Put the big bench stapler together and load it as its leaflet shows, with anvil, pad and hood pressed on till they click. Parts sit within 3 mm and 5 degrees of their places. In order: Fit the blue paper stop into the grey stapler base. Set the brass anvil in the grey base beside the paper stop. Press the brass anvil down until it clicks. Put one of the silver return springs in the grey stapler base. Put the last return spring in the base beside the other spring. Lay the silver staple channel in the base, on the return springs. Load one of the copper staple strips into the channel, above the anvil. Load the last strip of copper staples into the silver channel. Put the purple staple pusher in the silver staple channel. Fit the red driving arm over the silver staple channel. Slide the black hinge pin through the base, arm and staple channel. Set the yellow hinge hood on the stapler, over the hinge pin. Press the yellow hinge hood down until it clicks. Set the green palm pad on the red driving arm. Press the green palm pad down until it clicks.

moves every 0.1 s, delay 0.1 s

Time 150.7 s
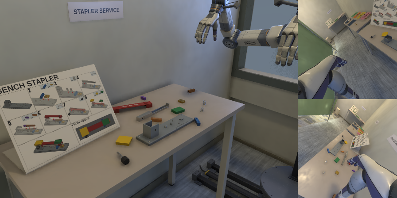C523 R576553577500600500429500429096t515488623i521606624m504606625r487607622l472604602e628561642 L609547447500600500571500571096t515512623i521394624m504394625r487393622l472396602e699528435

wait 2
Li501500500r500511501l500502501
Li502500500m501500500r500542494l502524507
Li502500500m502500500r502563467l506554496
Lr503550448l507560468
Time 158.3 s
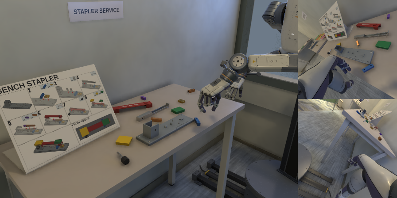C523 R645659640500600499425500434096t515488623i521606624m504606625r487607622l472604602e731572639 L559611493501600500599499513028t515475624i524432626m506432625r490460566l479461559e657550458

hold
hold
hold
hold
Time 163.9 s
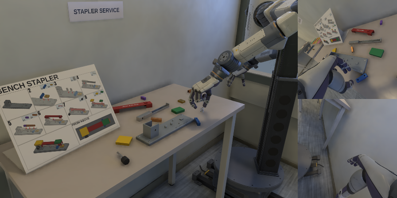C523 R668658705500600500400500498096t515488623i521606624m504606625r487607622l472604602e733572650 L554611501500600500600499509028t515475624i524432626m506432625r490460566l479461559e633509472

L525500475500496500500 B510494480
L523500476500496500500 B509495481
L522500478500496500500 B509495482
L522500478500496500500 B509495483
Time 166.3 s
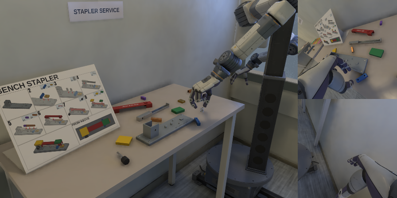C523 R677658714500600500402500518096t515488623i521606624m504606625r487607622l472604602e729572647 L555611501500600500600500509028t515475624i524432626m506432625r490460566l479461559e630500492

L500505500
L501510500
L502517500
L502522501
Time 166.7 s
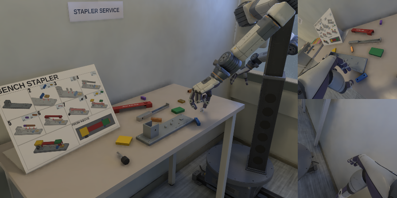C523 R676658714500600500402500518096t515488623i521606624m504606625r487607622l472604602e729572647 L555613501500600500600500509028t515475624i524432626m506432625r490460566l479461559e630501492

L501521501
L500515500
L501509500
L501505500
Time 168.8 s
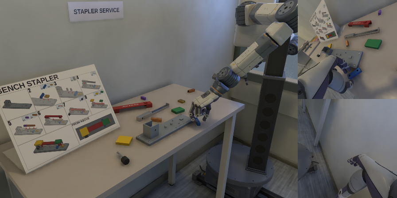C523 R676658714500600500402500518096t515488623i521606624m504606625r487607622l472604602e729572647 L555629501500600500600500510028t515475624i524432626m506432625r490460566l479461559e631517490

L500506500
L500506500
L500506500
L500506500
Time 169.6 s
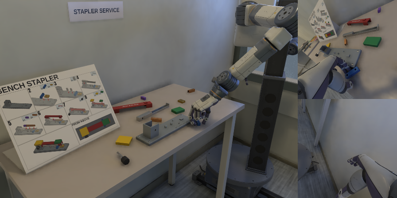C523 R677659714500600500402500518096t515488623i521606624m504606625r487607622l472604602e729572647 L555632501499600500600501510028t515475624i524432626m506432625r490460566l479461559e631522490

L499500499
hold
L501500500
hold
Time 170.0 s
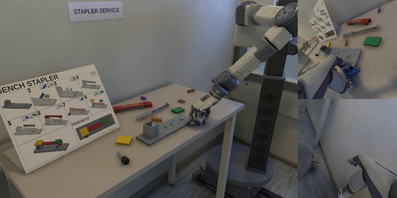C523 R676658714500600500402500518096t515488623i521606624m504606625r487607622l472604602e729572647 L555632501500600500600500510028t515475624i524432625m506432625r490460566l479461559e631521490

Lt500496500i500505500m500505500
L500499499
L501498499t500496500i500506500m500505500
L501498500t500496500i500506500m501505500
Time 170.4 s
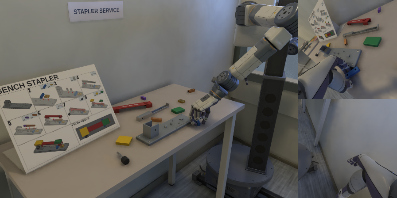C523 R676658714500600500402500518096t515488623i521606624m504606625r487607622l472604602e729572647 L555632501500600499600500510022t515472624i524435626m506435625r490460566l479461559e631521490

Li500506500m501505500
Lt500497500i500506500m500505500
Lt500496500i500506500m500506500
Lt500501500i500501499m500506500
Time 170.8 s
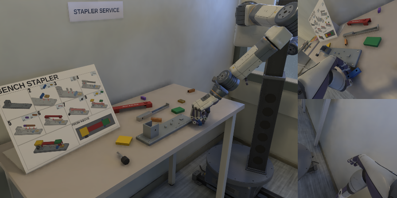C523 R676658714500600500402500518096t515488623i521606624m504606625r487607622l472604602e729572647 L556632501500600499600500510012t515469624i524442626m507441626r490460566l479461559e631521490

Lt500497499i499503499m500501499
Lt501489497i499506498m499503497r500499499l500500499
Lt502482495i498508498m499505497r500500497l500500497
Lt502481494i498509497m499508496
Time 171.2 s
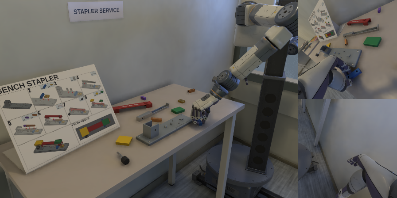C523 R676658714500600500402500518096t515488623i521606624m504606625r487607622l472604602e729572647 L556632501500600499600500510011t515469624i524444626m506443625r490460566l479461559e631521490

Li498510496r500500497l501500497
Lm500509496r500500497
Lr500500497l501499498
Lr500500497l500500498
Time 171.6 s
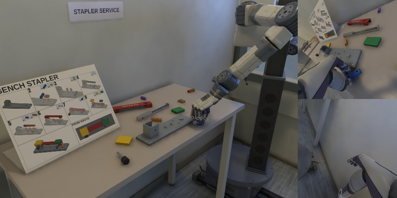C523 R676658714500600500402500518096t515488623i521606624m504606625r487607622l472604602e729572647 L555632501500600500600500510009t514468624i524444626m506443625r490460562l479461555e631521490

L500495500
L499489500500499500500t503482494r500499497l500500498
L496481499500493500500
L491477498500486500500
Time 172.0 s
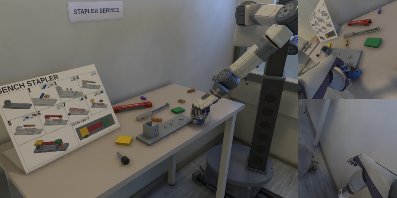C523 R676658714500600500402500518096t515488623i521606624m504606625r487607622l472604602e729572647 L555630501500600500599500510009t514468624i524445626m507443625r490460559l479461553e631519490

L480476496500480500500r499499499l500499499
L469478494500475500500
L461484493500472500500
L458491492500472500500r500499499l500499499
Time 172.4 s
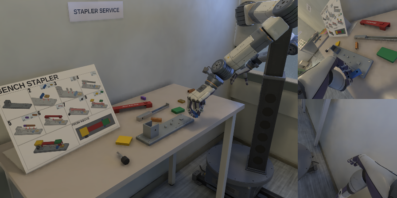C523 R677658714500600500402500518096t515488623i521606624m504606625r487607622l472604602e729572647 L548620499500600499593500536009t514468624i524445626m507443625r490459557l479459552e626513489

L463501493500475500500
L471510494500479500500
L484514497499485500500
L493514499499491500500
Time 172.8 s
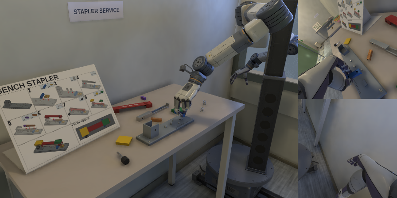C523 R676658714500600500402500518096t515488623i521606624m504606625r487607622l472604602e729572647 L533620496500600500575500566009t514468624i524445626m507443625r490458556l478458551e611518489

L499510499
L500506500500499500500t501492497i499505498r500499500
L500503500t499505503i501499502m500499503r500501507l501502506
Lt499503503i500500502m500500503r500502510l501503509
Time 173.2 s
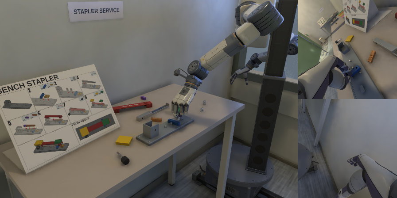C523 R676658714500600500402500518096t515488623i521606624m504606625r487607622l472604602e729572647 L531624496500600499569500572000t516458621i523450624m506450623r490458556l478458551e605520490

Lt500501502
Li500500499m500498500r500500502l500500502
L500498500t500512500i500483500m500484499r500500501l500500501
L500495500t500515500i501483501m500482500
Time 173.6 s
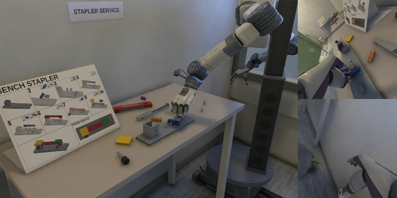C523 R676658714500600500402500518096t515488623i521606624m504606625r487607622l472604602e729572647 L531625496500600499569500572000t515460624i523449626m506449626r490460565l479461559e604520490

L500489500i500485500l500500501
L500484500
L501483500
L500487500
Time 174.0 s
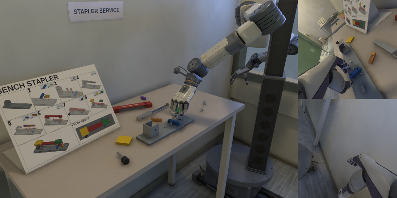C523 R676658714500600500402500518096t515488623i521606624m504606625r487607622l472604602e729572647 L531621496500600499569500572028t515475624i524432626m506431625r490460566l479461560e607519490

L500492500
L500496500
L500498500
hold
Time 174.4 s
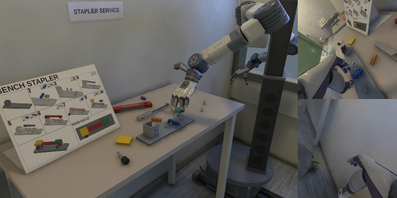C523 R676658714500600500402500518096t515488623i521606624m504606625r487607622l472604602e729572647 L531617496500600499569500572029t515475624i524431625m506431626r490460566l478461560e610518489

hold
L500500500500503500500t500507500i500493500m500493500
L499499500500507500500t500519500i500481500m500481500
L498499500500512500500t500526500i500474500m500474500
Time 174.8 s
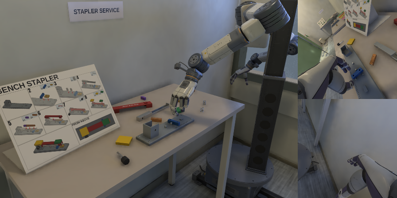C523 R676658714500600500402500518096t515488623i521606624m504606625r487607622l472604602e729572647 L531616496500600499571500570037t515479624i524427626m506427626r490460566l478461560e610518489

L498499500500516500500
L498499500500522500500
L497499500500527500500t500504500
L496499500500529500500
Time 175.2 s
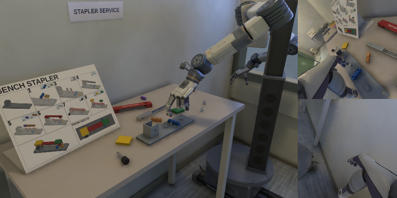C523 R676658714500600500402500518096t515488623i521606624m504606625r487607622l472604602e729572647 L530616496500600499587500550084t515502624i524404626m506404626r490460566l478461560e612515489

L496499500501530500500
L496499500501530500500
L496499501500530500500
L496499501500528500500
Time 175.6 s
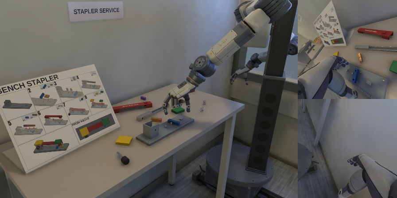C523 R676658714500600500402500518096t515488623i521606624m504606625r487607622l472604602e729572647 L529615496500600499600500509085t515504625i524403626m506403626r490460566l479461560e610508490

L496500501500527500500
L497501501501526500500
L497501501501527500500
L498501500501526500500
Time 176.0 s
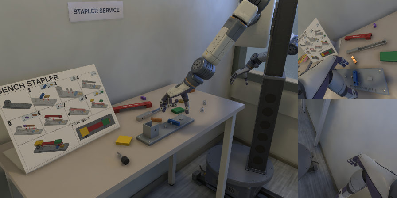C523 R676658714500600500402500518096t515488623i521606624m504606625r487607622l472604602e729572647 L527615497500600499596500471085t515503625i524403626m506403626r490460566l479461560e597501494

L499502500500523500500
L499503500500518500500
L500506500500511500500
L500507500500505500500
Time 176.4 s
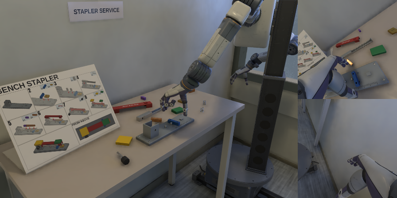C523 R676658714500600500402500518096t515488623i521606624m504606625r487607622l472604602e729572647 L526616497500600500582500443085t515503625i524403626m506403626r490460566l479461560e590502496

L500506500
L500504500
L500502500500500500500
hold
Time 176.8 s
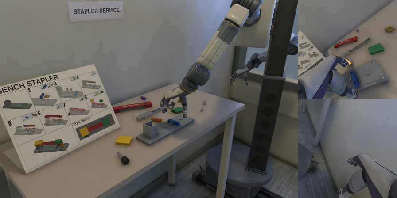C523 R676658714500600500402500518096t515488623i521606624m504606625r487607622l472604602e729572647 L526619497500600500581500441085t515503625i524403626m506403626r490460566l479461560e589505496

hold
hold
Lt500502500i498497500m499511499
Lt500505499i495494499m498537485
Lt500507499i493493499m499546466
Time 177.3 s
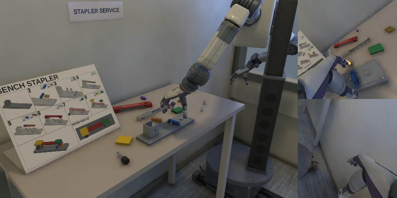C523 R676658714500600500402500518096t515488623i521606624m504606625r487607622l472604602e729572647 L526619497500600500581500441084t515505624i523401625m506411625r490460566l479461560e589505496

Lt500507499i493495499m501536455
Li496497499m501516469
hold
Lm501501494
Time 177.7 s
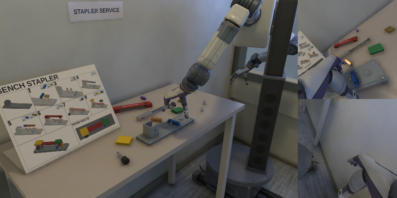C523 R676658714500600500402500518096t515488623i521606624m504606625r487607622l472604602e729572647 L526619497500600500581500441072t515512623i515395624m506456579r490460566l479461560e589505496

hold
L500501500t500490501i500504501m500500497
L500505499
L500510499t500491501i500506501
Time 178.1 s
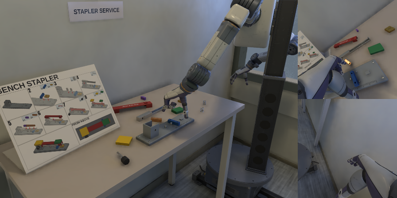C523 R676658714500600500402500518096t515488623i521606624m504606625r487607622l472604602e729572647 L526619497500600500581500441065t515507624i515397625m506456575r490460566l479461560e589505496

L499515499501501499500t500493501i500508501
L499517499t500493500
L500517500t500495500i500505500
L500513500t500496500i500504500
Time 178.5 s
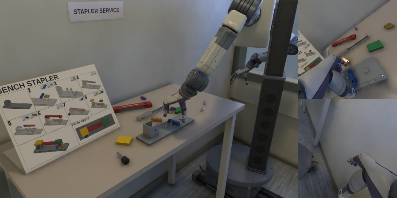C523 R676658714500600500402500518096t515488623i521606624m504606625r487607622l472604602e729572647 L526625496501600501580500441051t515497624i515406626m506456574r490460566l479461560e587510496

L500509500t500495500i500504500
L500504500i500505500
L500502501t500496500
Lt500496500i500504500
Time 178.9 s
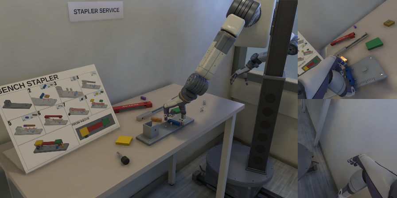C523 R676658714500600500402500518096t515488623i521606624m504606625r487607622l472604602e729572647 L526628496501600500581500441043t515492624i515411626m506456574r490460566l479461560e586513496

Lt500496500i500504500
L500500500t500496500i500505500
Lt500497500i500505500
Lt500497500i500505500
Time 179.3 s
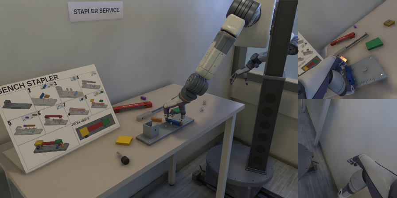C523 R676658714500600500402500518096t515488623i521606624m504606625r487607622l472604602e729572647 L526628496501600500580500441036t515488624i515417626m506456574r490460566l479461560e586513496

Lt500497500i500505500
Lt500496500m500500499
Lt501489499i501510499m500500497r500500497l501499498
Lt501483498i501516498
Li501516498m500500497r500500497l501500497
Lt501482497i501518497m500500497r500500497l500500497
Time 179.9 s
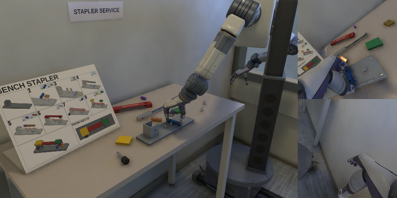C523 R676658714500600500402500518096t515488623i521606624m504606625r487607622l472604602e729572647 L526628496501600500580500441033t515486624i515420625m506456572r490460564l479460558e586513496

Lm500500497r500500497
Li502518497m500500497r500500497l500500498
Lm500500497r500500497l501499498
hold
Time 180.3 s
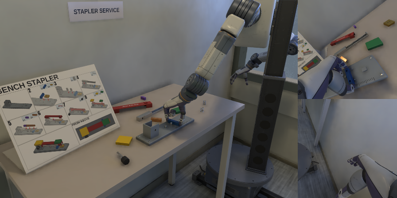C523 R676658714500600500402500518096t515488623i521606624m504606625r487607622l472604602e729572647 L526628496501600500580500441032t515485624i515420625m506456568r490460560l479460555e586513496

L500499500m501500497r500499498l500499498
L500495500
L501490501m500500497r500499498l500500498
L504486505500506501500
